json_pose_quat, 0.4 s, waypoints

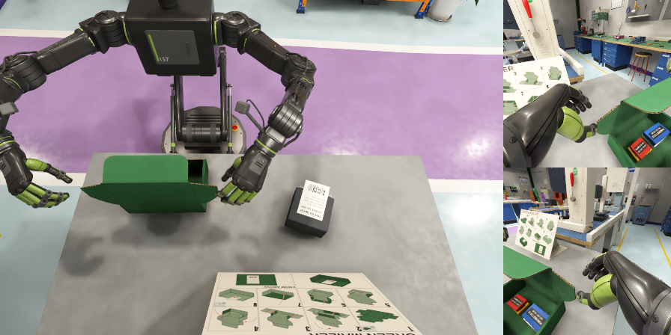R 659 -195 1020, 4 62 -79, 97 18 19, 33, tips 15 23 125, 21 71 125, 4 71 125, -12 71 121, -28 74 109. L 656 199 1020, 4 -60 -80, -97 17 -18, 33, tips 15 -23 124, 21 -70 125, 4 -71 125, -13 -71 121, -27 -73 109. Base. Camera 939 256 1657, -46 2 -89, 1 100 2
{"right": {"position": [0.659, -0.195, 1.020], "rotation": [0.185, -0.582, -0.744, -0.270], "gripper": 0.033, "thumb": [0.015, 0.023, 0.125], "index": [0.021, 0.071, 0.125], "middle": [0.004, 0.071, 0.125], "ring": [-0.012, 0.071, 0.121], "little": [-0.028, 0.074, 0.109]}, "left": {"position": [0.656, 0.199, 1.020], "rotation": [0.181, 0.589, -0.742, 0.263], "gripper": 0.033, "thumb": [0.015, -0.023, 0.124], "index": [0.021, -0.070, 0.125], "middle": [0.004, -0.071, 0.125], "ring": [-0.013, -0.071, 0.121], "little": [-0.027, -0.073, 0.109]}, "base": [0.000, 0.000, 0.000]}

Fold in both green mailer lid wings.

{"right": {"position": [0.662, -0.159, 0.977], "rotation": [0.185, -0.584, -0.744, -0.268], "thumb": [0.015, 0.022, 0.125]}, "left": {"position": [0.657, 0.168, 0.977], "rotation": [0.183, 0.589, -0.742, 0.262], "gripper": 0.034, "ring": [-0.013, -0.072, 0.121], "little": [-0.027, -0.074, 0.109]}, "base": [0.000, -0.001, 0.000]}
